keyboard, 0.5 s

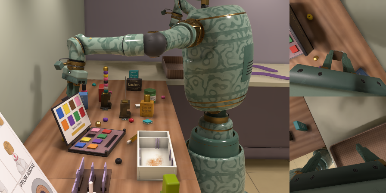R 157 261 2132, -26 97 4, 16 0 99, 110. L -273 403 1290, -14 98 -12, -65 0 76, 28. Base. Camera 499, 1 28 96, 100 -2 0

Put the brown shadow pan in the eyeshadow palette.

L> d87 r1 w5 e21 j1 x5
